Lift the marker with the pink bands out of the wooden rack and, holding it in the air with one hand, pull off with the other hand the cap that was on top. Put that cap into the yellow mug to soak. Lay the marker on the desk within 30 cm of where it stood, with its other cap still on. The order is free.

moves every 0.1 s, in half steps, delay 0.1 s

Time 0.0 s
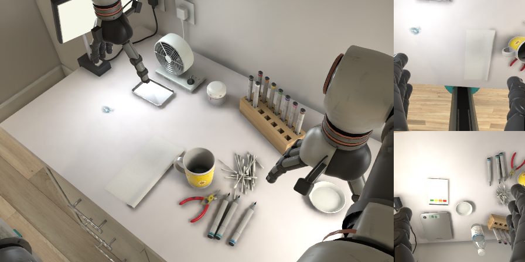C551 R545634328500600500421500562126t500425645i523574647m500574647r477574647e509569253 L449652428500600500579500438126t500576645i523426647m500426647r477426647e368606445

hold
Ri500503499r500503499
Ri500511495r500511495
Ri500517491r500517491
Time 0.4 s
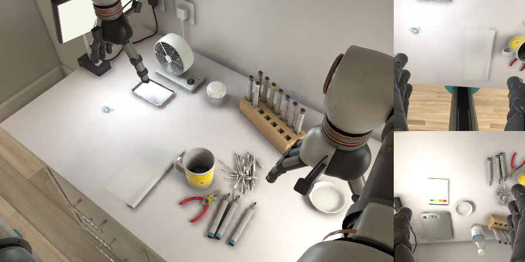C551 R545634328500600500421500562126t500425645i523575646m500574647r477575646e509569253 L449652428500600500579500438126t500576645i523426647m500426647r477426647e368606445

Ri500521487r500521487
Ri500517489r500517489
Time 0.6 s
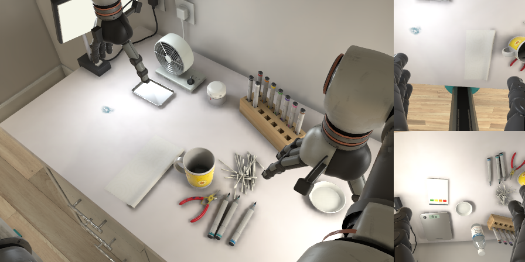C551 R545634328500600500421500562126t500425645i523586641m500574647r477586641e509569253 L449652428500600500579500438126t500576645i523426647m500426647r477426647e368606445

Ri500511492r500511492
Ri500508494r500508494
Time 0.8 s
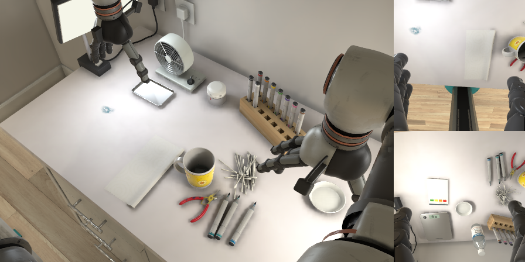C551 R545634328500600500421500562126t500424645i523597634m500574647r477597634e509569253 L449652428500600500579500438126t500576645i523426647m500426647r477426647e368606445

hold
hold
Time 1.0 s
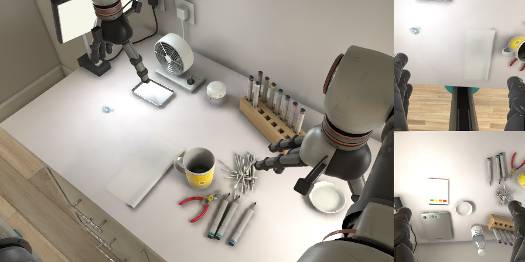C551 R545634328500600500421500562126t500424645i523601630m500574647r477601630e509569253 L449652428500600500579500438126t500576645i523426647m500426647r477426647e368606445

R500504500 L500504500
R500514500e500514500 L500514500e500514500
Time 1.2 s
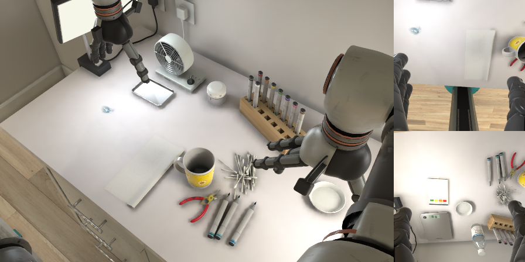C551 R545634328500600500421500562126t500424645i523603629m500574647r477603629e509569253 L449652428500600500579500438126t500576645i523426647m500426647r477426647e368606445

R500528500e500530500 L500528500e500530500
R500542500e500540500 L500542500e500540500
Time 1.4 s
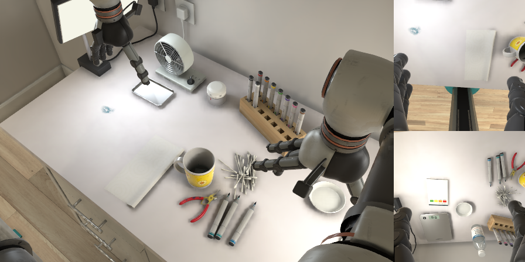C551 R545636328500600500421500562126t500424645i523603629m500574647r477603629e509570253 L449654428500600500579500438126t500576645i523426647m500426647r477426647e368607445

R501550502e502544499 L501550502e500546500
R500550500e502544499 L500550500e500546500
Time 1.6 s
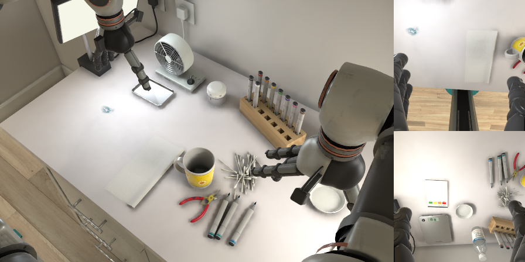C551 R545641328500600500421500562126t500424645i523603629m500574647r477603629e509574253 L449659428500600500579500438126t500576645i523426647m500426647r477426647e368611445

R500542500e500542500 L500542500e500542500
R500540500e500542500 L500540500e500542500
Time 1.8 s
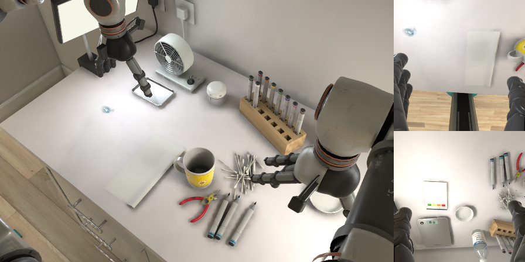C551 R545647328500600500421500562126t500424645i523603629m500574647r477603629e509579253 L449665428500600500579500438126t500576645i523426647m500426647r477426647e368617446

R500540500e500542500 L500540500e500542500
R500542500e500542500 L500542500e500542500
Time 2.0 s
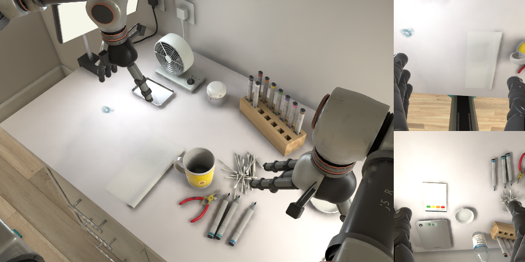C551 R545651328500600500421500562126t500424645i523603629m500574647r477603629e509584253 L449669428500600500579500438126t500576645i523426647m500426647r477426647e368621446

R500544500e500542500 L500542500e500542500
R500542500e500542500 L500542500e500540500
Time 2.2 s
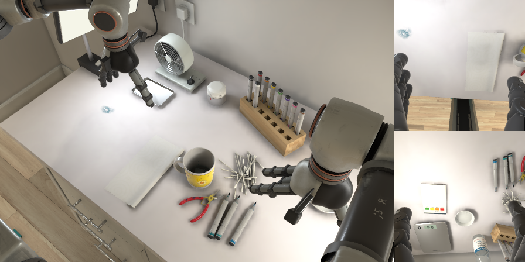C551 R545656328500600500421500562126t500424645i523603629m500574647r477603629e509589253 L449674428500600500579500438126t500576645i523426647m500426647r477426647e368626446

R500540500e500540500 L500542500e500540500
R500538500e500540500 L500538500e500540500
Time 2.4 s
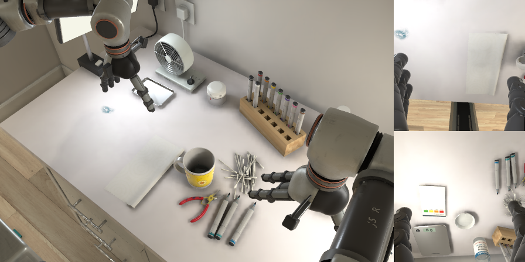C551 R545660328500600500421500562126t500424645i523603629m500574647r477603629e509593253 L449679428500600500579500438126t500576645i523426647m500426647r477426647e368631446

R500532500e498538501 L500530500e502536499
R500518500e496528500 L500518500e501524497
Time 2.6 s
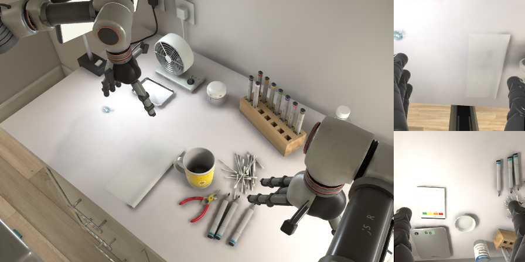C551 R545665328500600500421500562126t500424645i523603629m500574647r477603629e509598253 L449683428500600500579500438126t500576645i523426647m500426647r477426647e368635446

hold
hold
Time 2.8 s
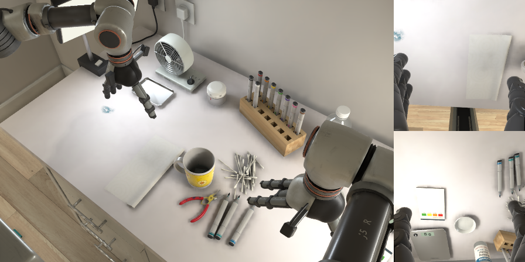C551 R545666328500600500421500562126t500424645i523603629m500574647r477603629e509601253 L449684428500600500579500438126t500576645i523426647m500426647r477426647e368638445

hold
hold
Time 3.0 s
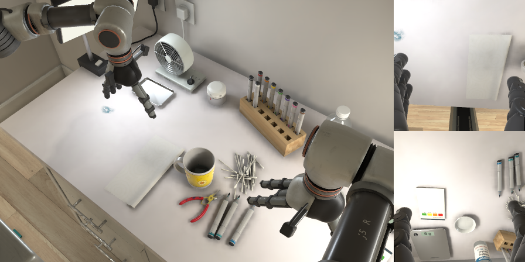C551 R545666328500600500421500562126t500424645i523603629m500574647r477603629e509601253 L449684428500600500579500438126t500576645i523426647m500426647r477426647e368638445

hold
B500498503
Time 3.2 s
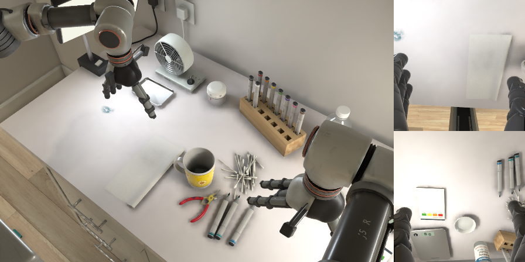C551 R545666328500600500421500562126t500424645i523603629m500574647r477603629e509601253 L449684428500600500579500438126t500576645i523426647m500426647r477426647e368638445

B500492513
B500484529
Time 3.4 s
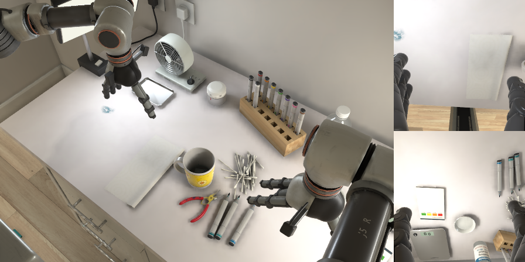C551 R545666329500600500421500561126t500424645i523603629m500574647r477603629e509601254 L448684428500600500579500439126t500576645i523426647m500426647r477426647e368638445

B500475544
B499467556
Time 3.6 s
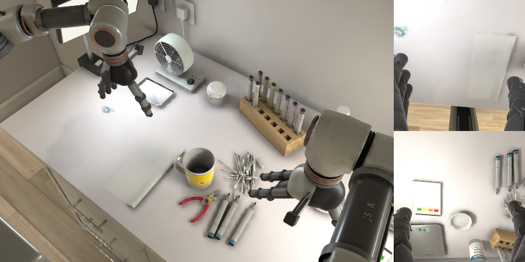C551 R547666335500600500418500557126t500424645i523603629m500574647r477603629e513601257 L445684429500600500582500443126t500576645i523426647m500426647r477426647e365638443

B496462564
B494460568
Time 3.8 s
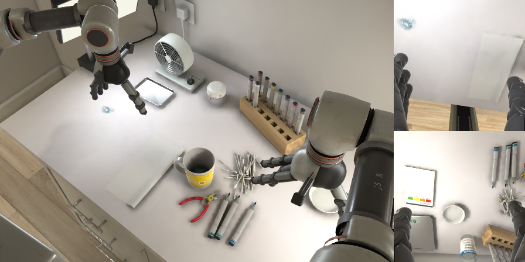C551 R550666346500600500413500549126t500424645i523603629m500574647r477603629e522601264 L439684430500600500587500451126t500576645i523426647m500426647r477426647e359638437

B493460569
B492463566
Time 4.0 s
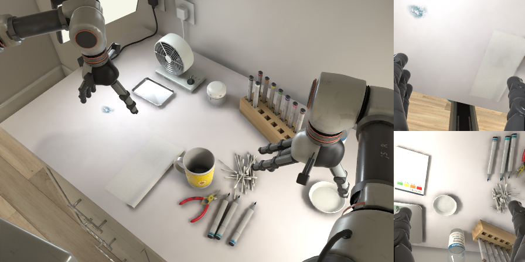C551 R551666353500600500409500542126t500424645i523603629m500574647r477603629e532601273 L434684429500600500591500458126t500576645i523426647m500426647r477426647e352638427

B491468558
R500500500 B491475547
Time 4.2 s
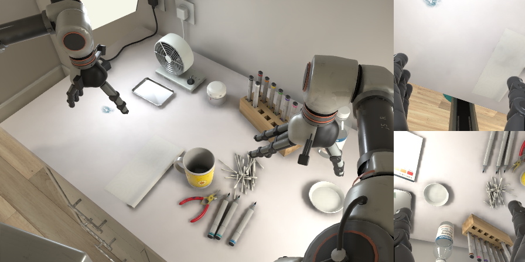C551 R550666367500600500405500530126t500424645i523603629m500574647r477603629e541601282 L425684426500600500595500470126t500576645i523426647m500426647r477426647e345638417

B493482533
B496491518
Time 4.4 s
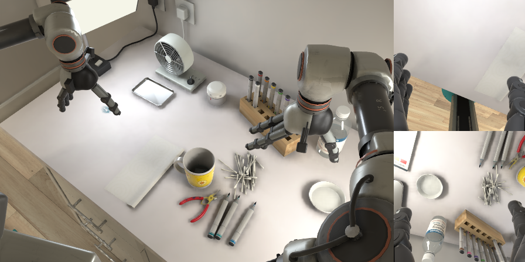C551 R549666373500600500403500524126t500424645i523603629m500574647r477603629e546601289 L420684424500600500597500476126t500576645i523426647m500426647r477426647e340638408

hold
hold
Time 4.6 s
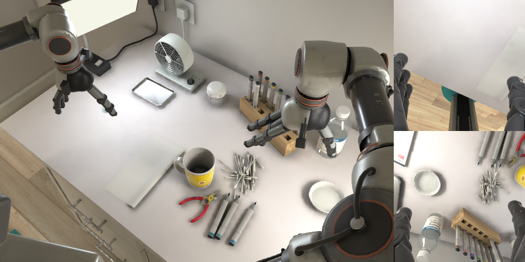C551 R549666374500600500402500522126t500424645i523603629m500574647r477603629e548601291 L418684423500600500598500478126t500576645i523426647m500426647r477426647e338638404

hold
hold
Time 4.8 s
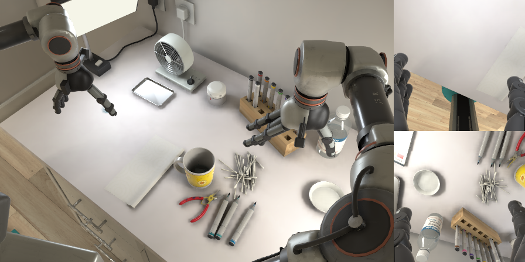C551 R548666375500600500402500522126t500424645i523603629m500574647r477603629e548601291 L418684424500600500598500478126t500576645i523426647m500426647r477426647e338638404

hold
hold
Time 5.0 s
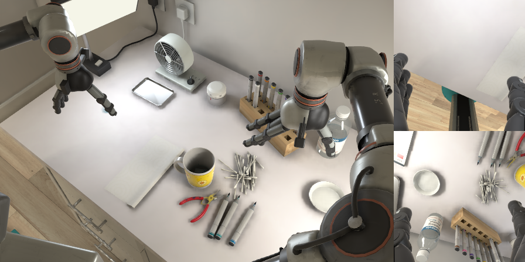C551 R548666374500600500402500522126t500424645i523603629m500574647r477603629e547601291 L418684423500600500598500478126t500576645i523426647m500426647r477426647e338638404

hold
R505500522504490500500t500503500m500498500 L522494495494486496500t500497500i500503500m500503500r500503500
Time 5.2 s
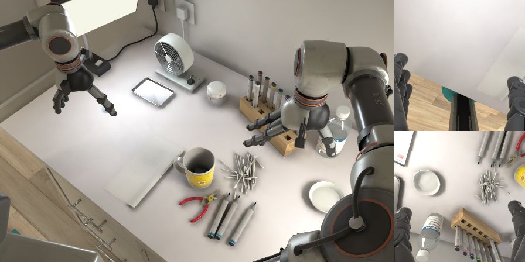C551 R548666374500600500402500522126t500424645i523603629m500574647r477603629e548601291 L418684423500600500598500478126t500576645i523426647m500426647r477426647e338638404

R510500546510480502500t500508500m500492500 L546486490485472492500t500491500i500508500m500508500r500508500
R515500564513476503500t500512500m500488500 L561484487479464490500t500488500i500512500m500512500r500512500
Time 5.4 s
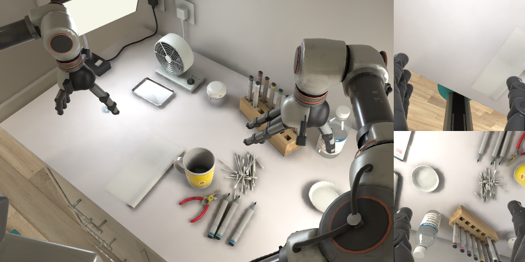C551 R549666378500600502401500517126t500426645i523603629m500572647r477603629e548602292 L422683422502600497599497485126t500574645i523428647m500428647r477428647e340638405

R517500572513472503500t500511500m500489500 L566484484479458490500t500489500i500511500m500511500r500511500
R516498575514470502500t500509499m500490499 L566482484478458489500t500492500i500511500m500511500r500511500
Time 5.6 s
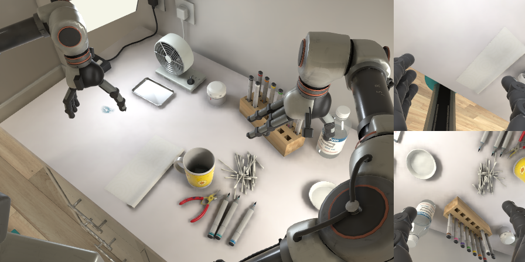C551 R551666385498600506400498507112t500434645i523603629m500564647r477603629e548603297 L429681421507599489600493500112t500566645i523436647m500436647r477436647e345639405

R516498575516470501500t500507499m500489499 L566482484478458489500t500493500i500511500m500511500r500511500
R518498574517470503500t500506500m500489500 L566484484478458489500t500494500i500511500m500511500r500511500
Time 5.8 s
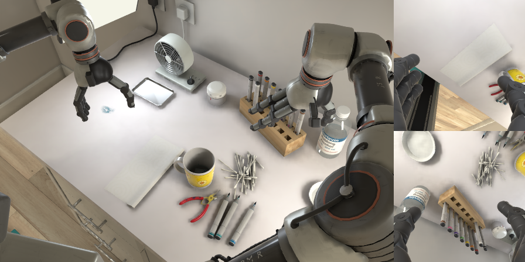C551 R553666394496599511400497495101t500439645i523603629m500558647r477603629e549605302 L436679419513598482598490517102t500562646i523442647m500442647r477442647e350640405

R518500574517470503500t500506500m500488500 L566482484478458489500t500494500i500511500m500511500r500511500
R518500574516470501500t500507500m500487500 L567482482478458487500t500493500i500511500m500511500r500511500
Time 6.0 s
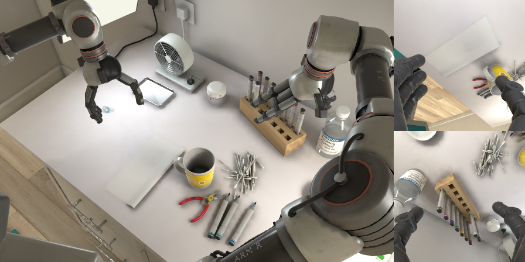C551 R554665402493598516401496484092t500442645i523603629m500551647r477603629e549607308 L444677417520595477593489534092t500558646i523449647m500449647r477449647e354641405

R516500575516470501500t500508500m500488500 L567482482478458487500t500492499i500511500m500511500r500511500
R516504575517470503500t500509500m500488500 L564482485478458489500t500491499i500511500m500511500r500511500
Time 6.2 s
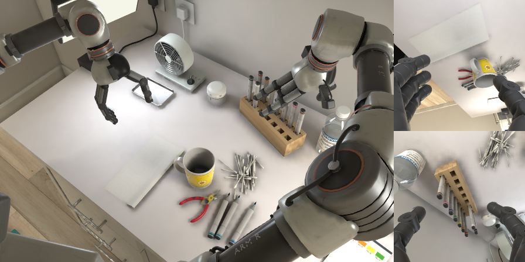C551 R556665410491597520404497472080t500445645i523603629m500543646r477603629e549610314 L451675414528592473586488550082t500555646i523456647m500456647r477456647e358643405

R517510572517472503500t500509500m500488500 L565482482478458489500t500490500i500512500m500512500r500512500
R515522564514476502500t500509500m500488500 L565484482478460489500t500490500i500512500m500512500r500512500
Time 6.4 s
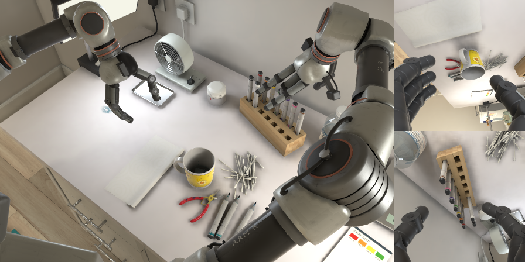C551 R558666418487596525408497461069t500450645i523603629m500537647r477603629e548613321 L459673413536588470576490564071t500550645i523462647m500462647r477462647e361644405

R510534551512480501500t500509500m500488500 L561484482480462488500t500490500i500512500m500512500r500512500
R507538530509488500500t500509500m500488500 L551486485483466489500t500490500i500511500m500511500r500511500
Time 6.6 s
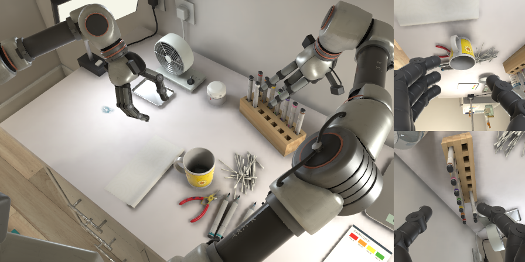C551 R559669425484595527412498453057t500454645i523603629m500530647r477603629e548618327 L466671411544584469565493575058t500545645i523469647m500469647r477469647e364645405

R503536510t500510500m500493500 L539490489487474491500t500489500i500506500m500506500r500506500
R500522500t500511500m500495500 L520494494t500488500i500504500m500504500r500504500
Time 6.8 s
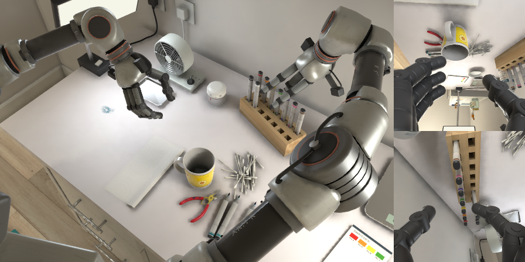C551 R560673428483594529414500450046t500459645i523603629m500523647r477603629e548621330 L472670409551581470556496583046t500539645i523475647m500475647r477475647e365646405

Rt500512500m500496500 L505498497499496498500t500488500
Rt500512500 Lt500494500
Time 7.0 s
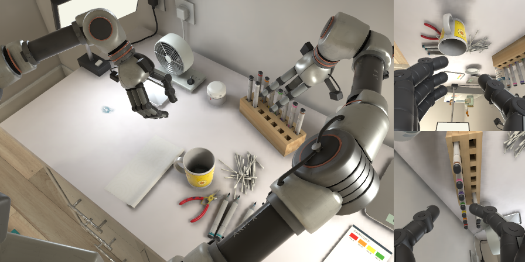C551 R560675427483594530413500450037t500465645i523603629m500520647r477603629e549622329 L473669409552580470553497585038t500533645i523477647m500477647r477477647e366646405

Rt500513500 Lt500493498i500505499m500505499r500505499
Rt500504498i500499501m500494498r500499501 Lt500497500i500501500m500501500r500501500
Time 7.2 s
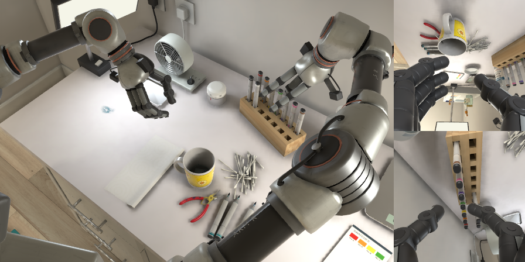C551 R560675427483594530413500450029t500472645i523603629m500518647r477603629e549622329 L473669409553580471552497585033t500529645i523478647m500478647r477478647e366646405

Rt500511496i500497503m500483493r500497503 Lt500496499i500502499m500502499r500502499
R501512497t500505499i500499500m500501500r500499500 Lt500491498i500503499m500503499r500503499
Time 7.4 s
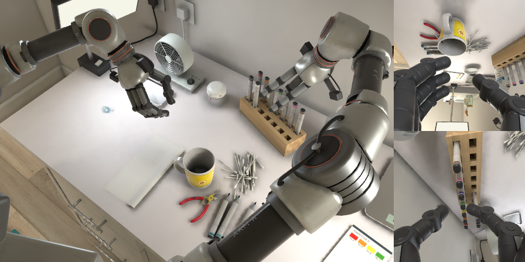C551 R560675427483594530413500450021t500476645i523603629m500515646r477603629e549622329 L473669409553580471552497585029t500526645i523480647m500480647r477480647e365646405

R501532493t500506499i500499500m500496499r500499500 Lt500499500i500499500m500499500r500499500
R503546492500502500500t500498502i500502498m500509504r500502498e517520489 Lt500499501
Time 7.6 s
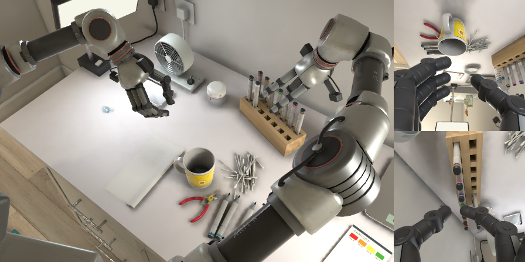C551 R560677427483594530413500450012t500481643i523600631m500511644r477600631e549622329 L473669409553580471552497585024t500523644i523481646m500481646r477481646e365646405

R504550495t500500501m500506502 Lt500501501
R503544496t500499501
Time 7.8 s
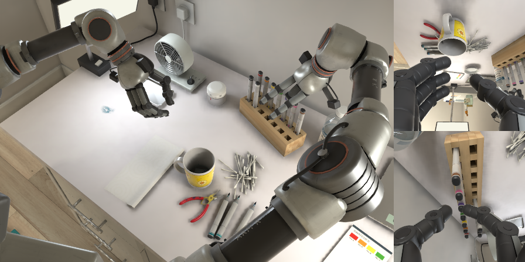C551 R560682426483594530413500451015t500481644i523602629m500513645r477602629e551624328 L473669409553580471552497585026t500523645i523480646m500480646r477480646e365646405

R499534498
R500522500 Lm500499500r500499500
